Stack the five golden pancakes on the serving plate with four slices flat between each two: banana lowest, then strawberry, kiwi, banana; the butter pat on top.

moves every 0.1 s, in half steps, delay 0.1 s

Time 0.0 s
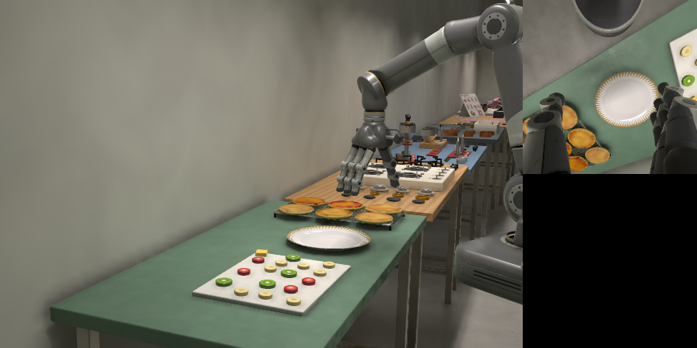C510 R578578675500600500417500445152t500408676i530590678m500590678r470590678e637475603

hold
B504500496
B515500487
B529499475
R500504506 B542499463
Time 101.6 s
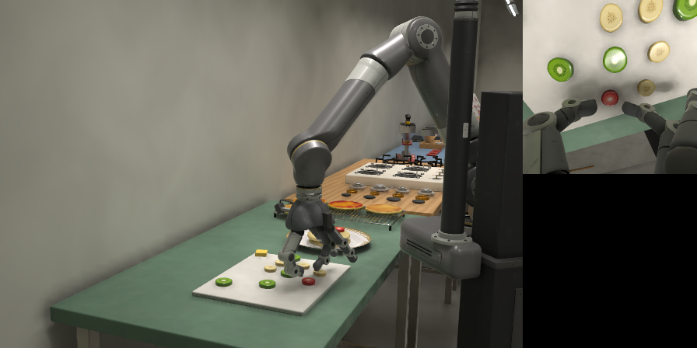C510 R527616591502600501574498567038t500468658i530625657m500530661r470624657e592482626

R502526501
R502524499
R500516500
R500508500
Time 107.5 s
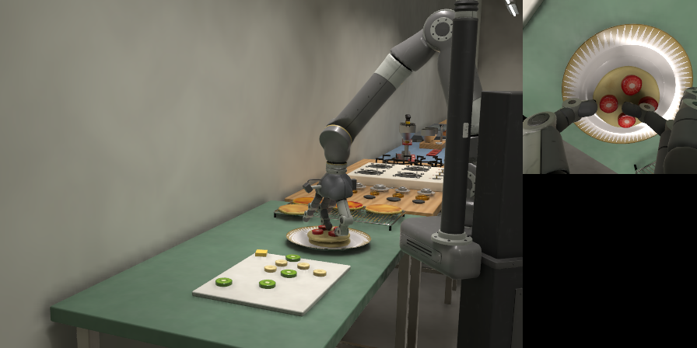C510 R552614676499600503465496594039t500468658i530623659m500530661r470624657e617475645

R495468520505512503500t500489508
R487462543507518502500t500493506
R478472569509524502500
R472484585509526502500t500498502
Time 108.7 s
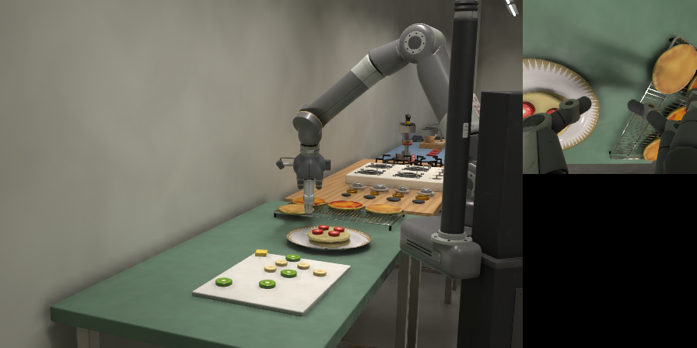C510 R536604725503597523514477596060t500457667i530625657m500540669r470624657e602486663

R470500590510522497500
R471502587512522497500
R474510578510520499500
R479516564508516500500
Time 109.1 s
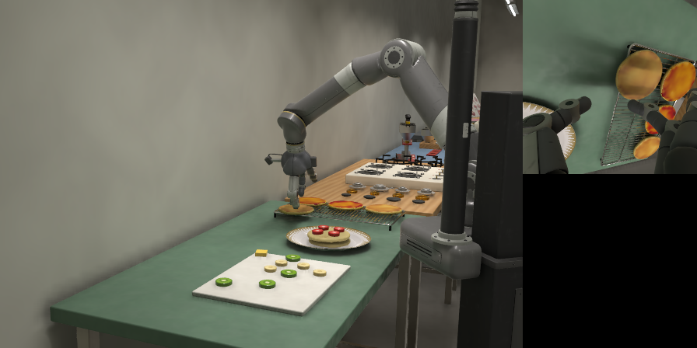C510 R529605747511595529532470590060t500457667i530625657m500540669r470624657e591496672

R484518546508512498500
R489514528506508498500
R494510514
R500504506502502499500
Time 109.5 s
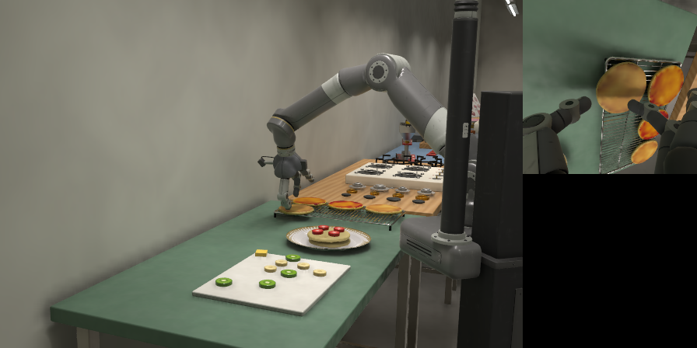C510 R526608754514594531538466586060t500457667i530625657m500540669r470624657e586502676

hold
hold
R502510501
R501524504
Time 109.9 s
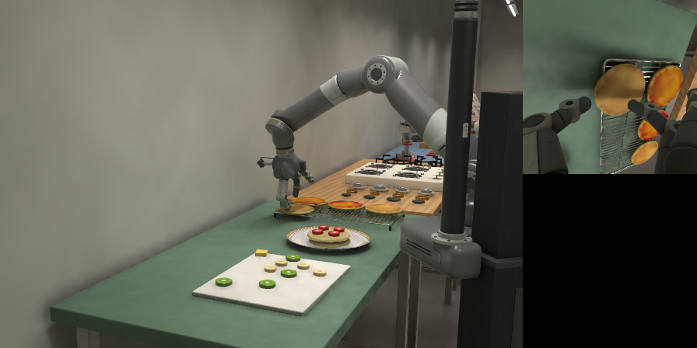C510 R526608755514594531538466586060t500457667i530625657m500540669r470624657e585503676

R502538506
R502544508
R506532513
R507516519
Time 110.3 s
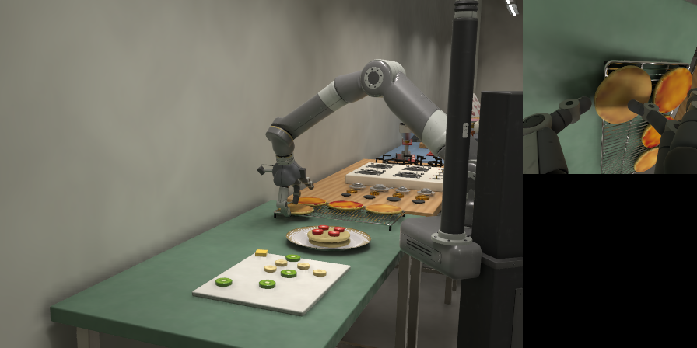C510 R527617757515594531538466586060t500457667i530625657m500540669r470624657e583507678

R508504521501500502500
R509500516t500502497m500498496
Rt500502499i500499501m500498499r500499501
Rt500503500i500495505m500497500r500496504
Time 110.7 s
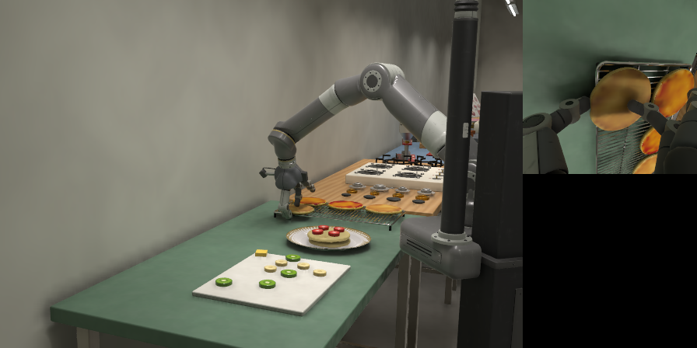C510 R528618760514594531538466586057t500458666i530625657m500539667r470624657e584507680

Rt500502500i500493506m500497500r500494505
R499500498t500501498i500501499m500498495r500501499
R499502498t500503493m500498493
Rt500503493m500498494
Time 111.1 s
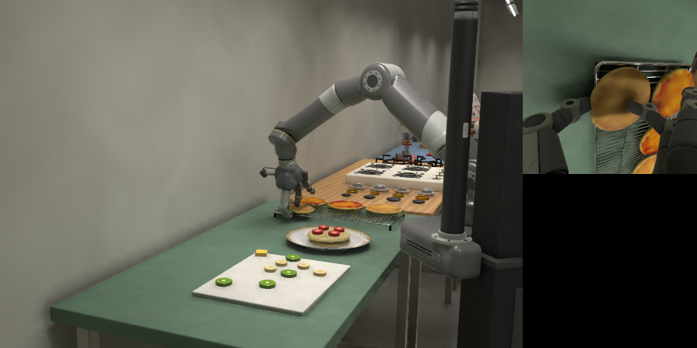C510 R528618760514594531538466586052t500460665i530621660m500535664r470619662e584507680

Rm500497497
Rt500502498
hold
Rt500499503m500498499
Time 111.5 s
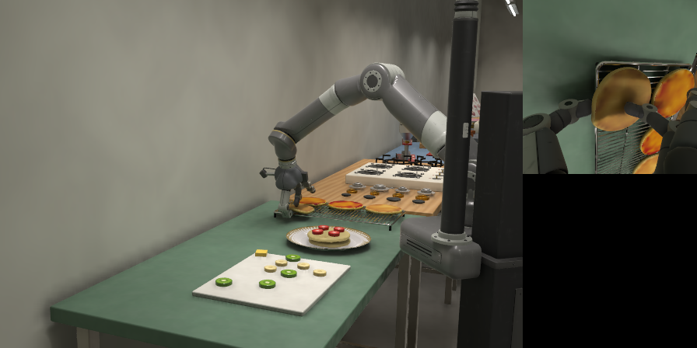C510 R528618760514594531538466586045t500464658i530624657m500533660r470622659e584507680

Rt500500502i500495504m500496499r500499501
Rt500503499i500501500m500497500r500502498
R500498500t500504498
R499496498m500497501
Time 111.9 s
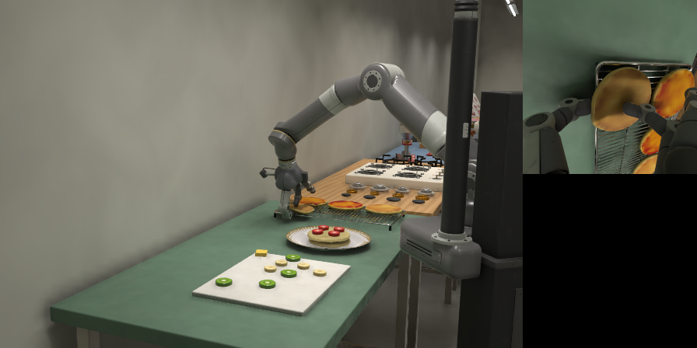C510 R528618760514594531538466586041t500465658i530623658m500529660r470622660e584507680

R499494498t500506499
R500494500t500503499i500499501m500498499r500502498
R501494502t500503500i500501500m500497500r500503497
R503496503t500504501m500495500
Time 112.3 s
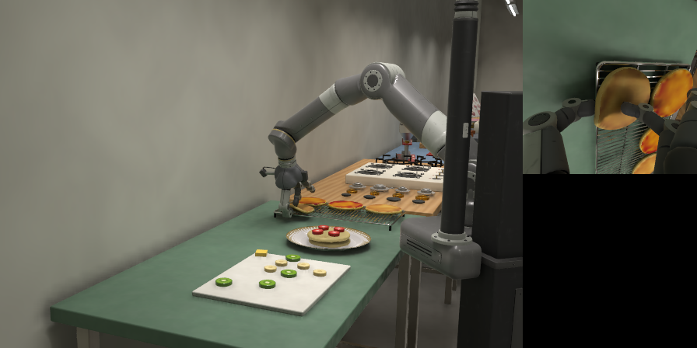C510 R528617760514594531538466586034t500469657i530625657m500527660r470621660e584507680

R503496503
R503498503t500508500m500495500
R501498504t500504500m500495500
R502500506t500507500m500495500
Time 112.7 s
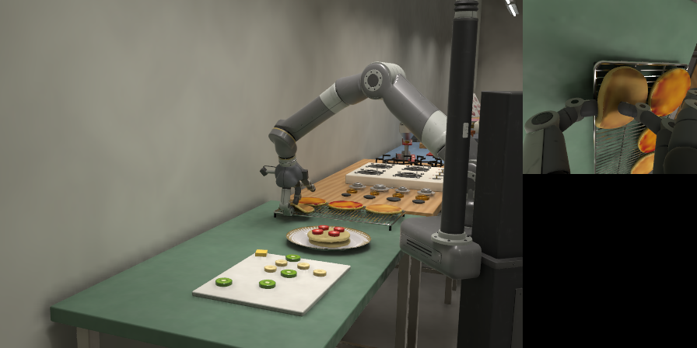C510 R528616760514594531538466586024t500474658i530624658m500521660r470621660e584507680

Rt500503500m500495500
R503500503t500503499
Rt500504499m500495500
hold
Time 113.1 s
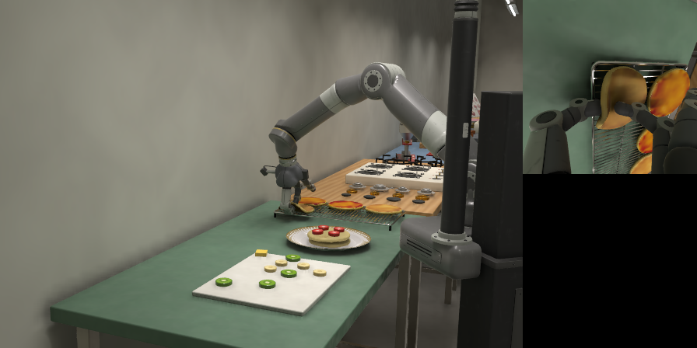C510 R529616761514594531538466586013t500479658i530624658m500515660r470621660e584507680

Rt500504500
Rt500504500
Rt500504500
Rt500501499i500499500m500496499r500502498
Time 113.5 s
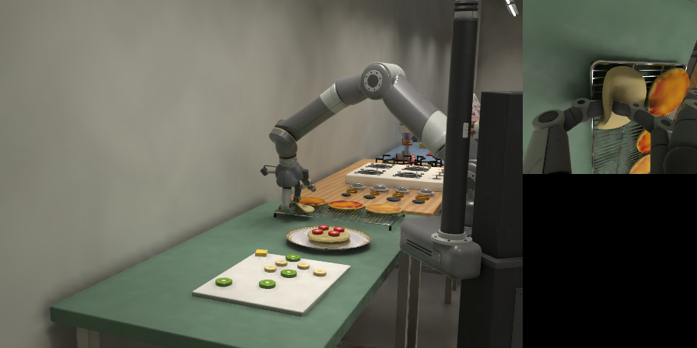C510 R529616761514594531538466586007t500483658i530624658m500513660r470621660e584507680

Ri500497503r500499500
Rt500500499i500496503m500496499r500498501
Rt500501499i500498502m500497499r500499501
Ri500498502r500501499
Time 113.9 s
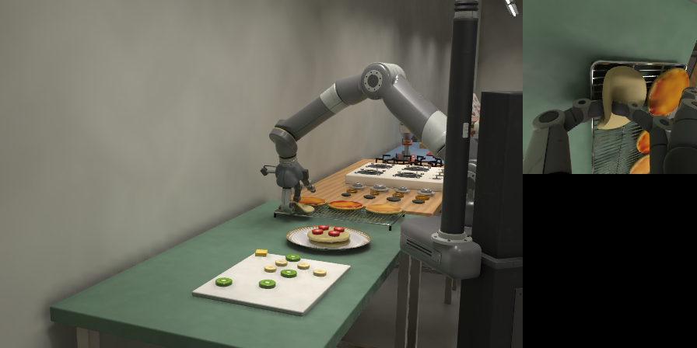C510 R529616761514594531538466586005t500482658i530619662m500510660r470615665e584507680

Ri500496503
R501498502t500501500i500499501
R501490504i500501499r500499500
R504482507i500505496m500499500
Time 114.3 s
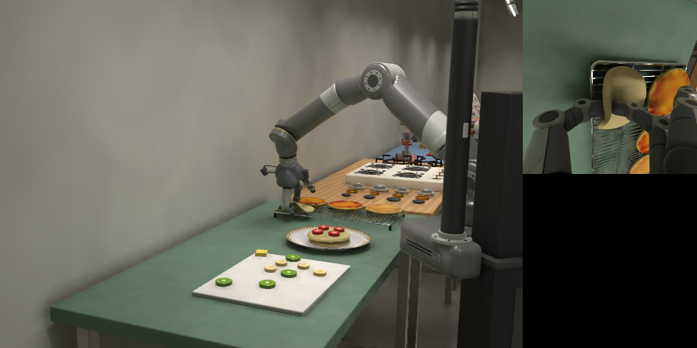C510 R529616762514594531538466586004t500483657i530615665m500510660r470616664e585507680

R505474509i500505496r500501500
R506470513i500505496r500503498e514494504
R509464516i500504496r500503498
R512458521i500503497r500502498
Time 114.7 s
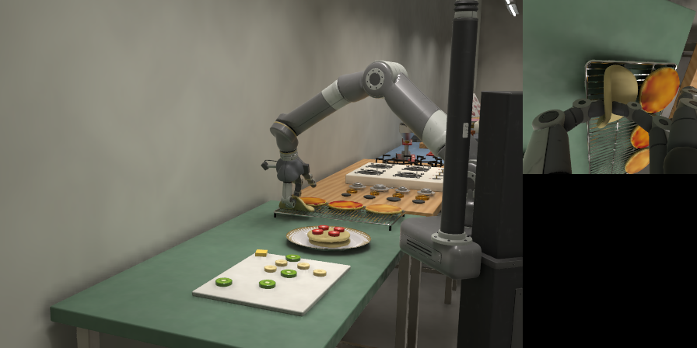C510 R530609765514594531538466586004t500483658i530620662m500510660r470618663e587505681

R512448528r500503498
R516442533
R515436531i500505496r500502498
R512432528r500501499
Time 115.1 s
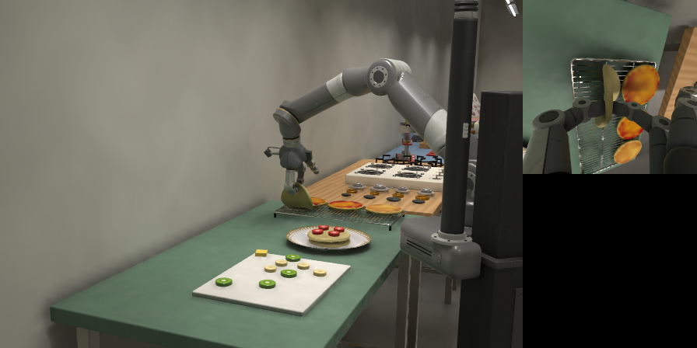C510 R533598770514594531538466586004t500483658i530618663m500510660r470621660e590504681

R511432524i500505496
R510438522
R508452514
R505472509
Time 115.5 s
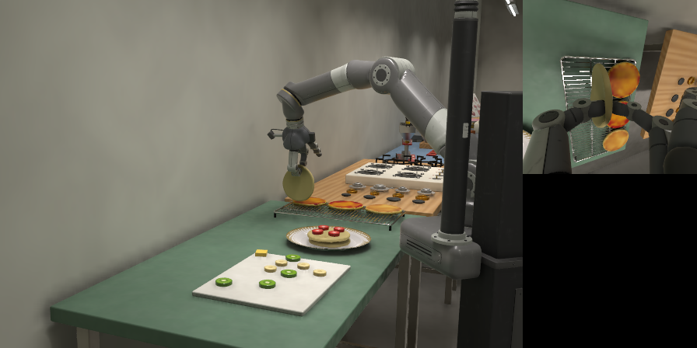C510 R535584776513594531538466586004t500483658i530622660m500510660r470622659e591503682

R501486504
hold
hold
hold
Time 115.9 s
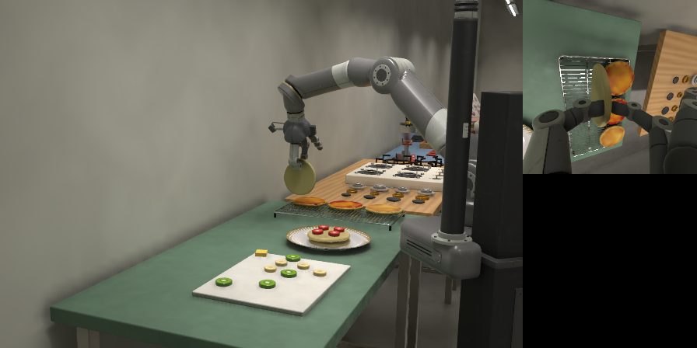C510 R535581776514594531538466586004t500483658i530622660m500510660r470622659e591503682

hold
hold
hold
hold
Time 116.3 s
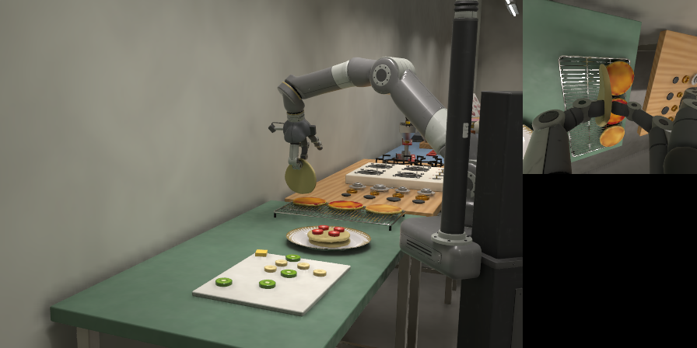C510 R535581776514594531538466586004t500483658i530622660m500510660r470622659e591503682

hold
hold
R502500493
R506500484
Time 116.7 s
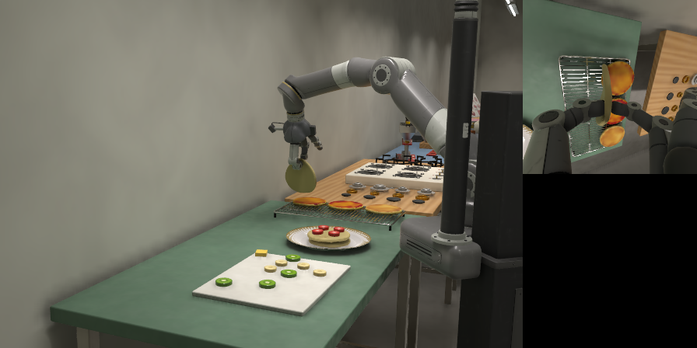C510 R535582776514594531538466586004t500483658i530622660m500510660r470622659e592503681

R512498470
R516496456
R522498438
R526498424
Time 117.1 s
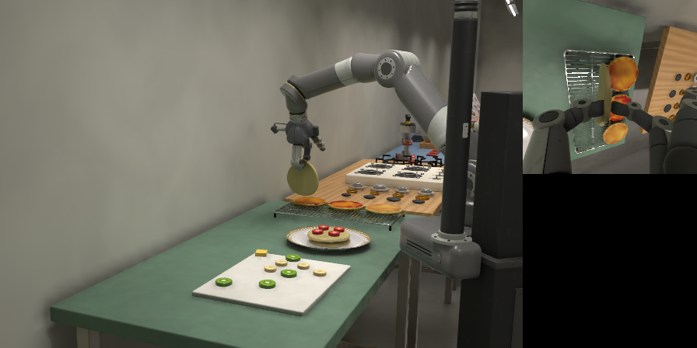C510 R539581766514594532538466586004t500483658i530622660m500510660r470622659e596495674

R530496410
R535496403
R535498398
R535498398
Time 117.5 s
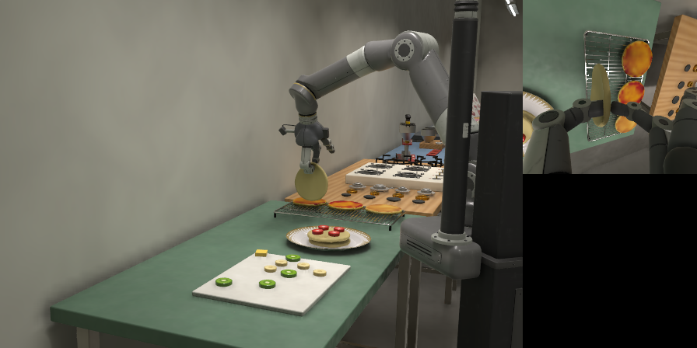C510 R545581748513594532538465586004t500483658i530622660m500510660r470622659e605483659

R536498400
R534498401
R532498401
R530500402
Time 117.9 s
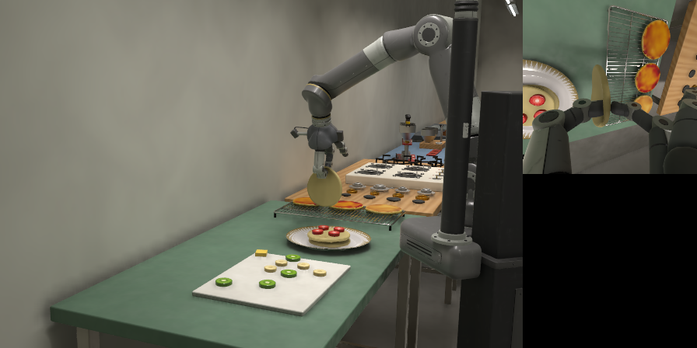C510 R554581726513594532538465586004t500483658i530622660m500510660r470622659e616475645

R523506412498502499500
R511514422
R496526435
R486536444
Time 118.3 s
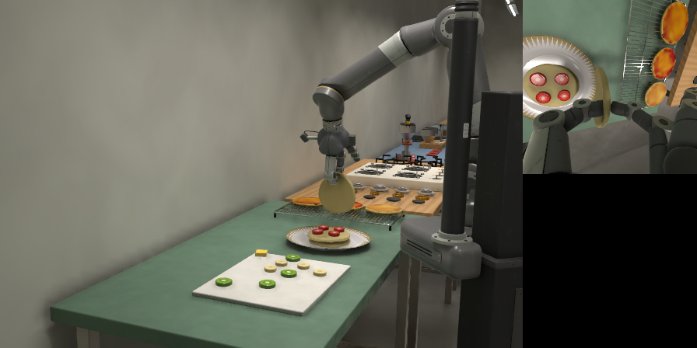C510 R558584705514594532539465585004t500483658i530622660m500510660r470622659e622473636

R480540452
R479538454
R479536456
R480536458
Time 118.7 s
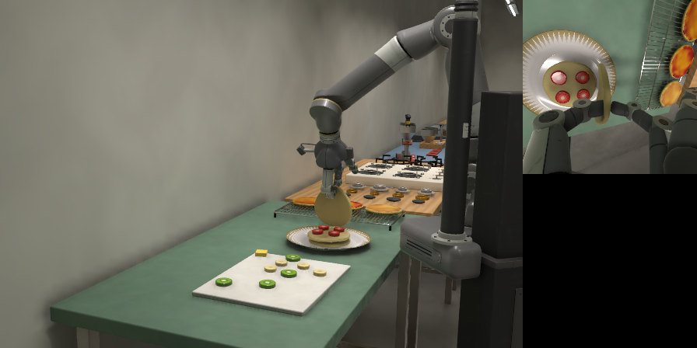C510 R553593694514594531539466586004t500483658i530622660m500510660r470622659e618473637

R481534462
R483536461
R482536459
R480536460
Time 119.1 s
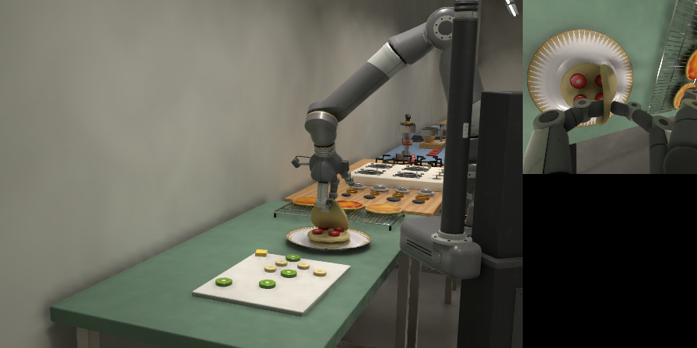C510 R549601685514594531539466586004t500483658i530622660m500510660r470622659e613475639

R481536464
R484536465
R487530470
R489524476
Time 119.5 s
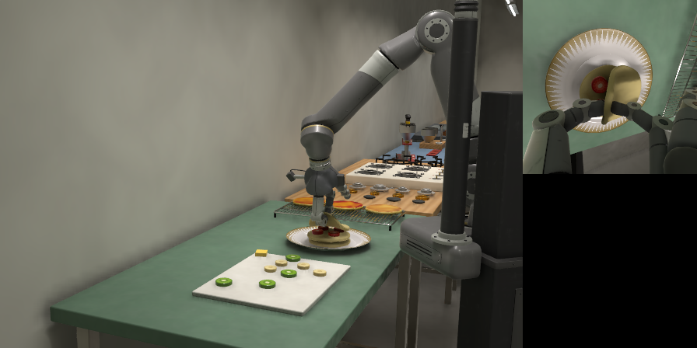C510 R546608678514594531539466586004t500483658i530622660m500510660r470622659e607477640

R493516483t500498500i500502498m500503500r500501499
R497506488t500492500m500511500r500502498
R497500490t500489501i500503497m500515500r500503498
R496498493t500490501i500504496m500513500
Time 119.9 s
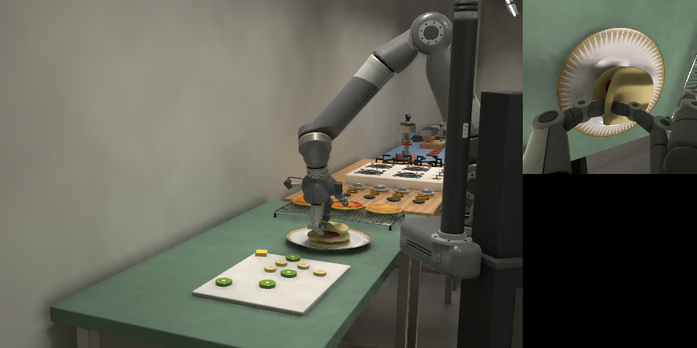C510 R545611675514594531539466586019t500477658i530621660m500519660r470624658e605477640

R496496493
R498496492t500497500
R497492490i500503497r500502498
R495488489r500502498
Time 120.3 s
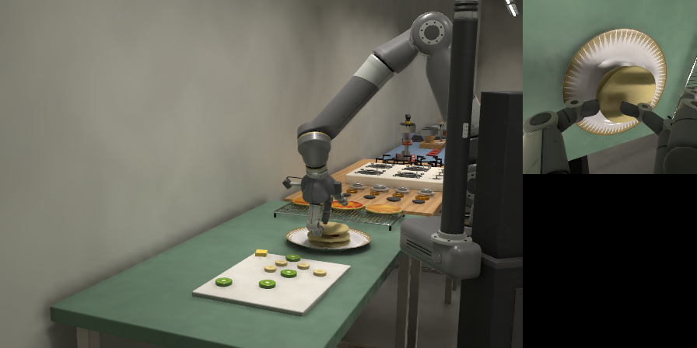C510 R544610673514594531539466586032t500471658i530621660m500526660r470623659e605477639

R492478486
R491472482
R493474483i500503497r500503497
R497484490
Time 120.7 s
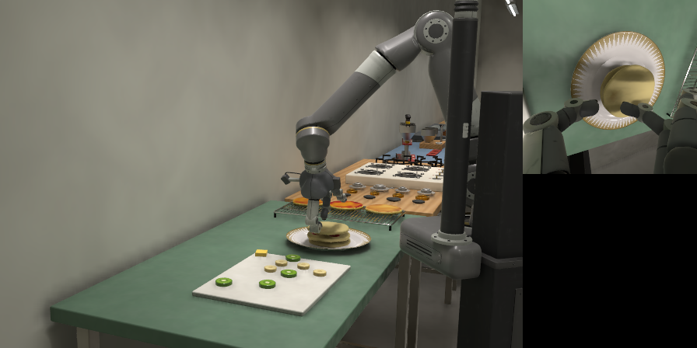C510 R542605670514594531539466586033t500471658i530621661m500527660r470623659e608476637

R499494496
Ri500503497
hold
Ri500503497
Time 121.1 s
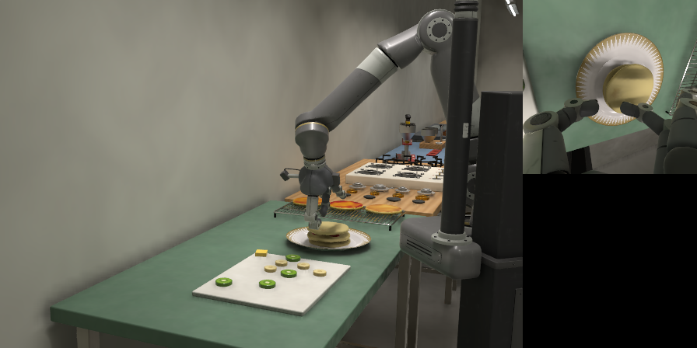C510 R542604669514594531539466586033t500471658i530618663m500527660r470623659e608476637

R500498500t500496500i500503497m500504500
R500492500500496500500t500494500i500503497m500506500
R500484500498490501500i500503497
R496478495498480501500i500505496
R490476486496472501500
